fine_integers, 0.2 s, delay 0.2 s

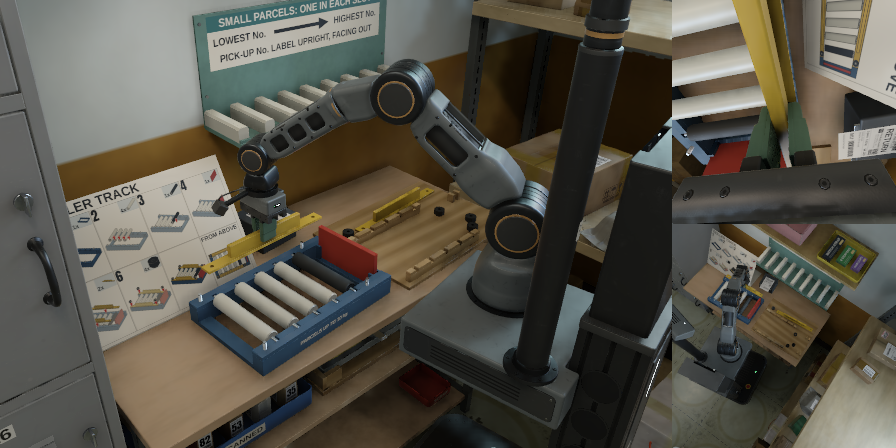R 563 159 141, 0 0 -100, 99 -10 0, 12. Base. Camera -284 970 852, 54 -67 -51, -78 -63 1
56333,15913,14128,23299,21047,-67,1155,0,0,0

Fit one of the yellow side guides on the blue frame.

56777,19530,10825,23310,21058,-17,0,12,0,4
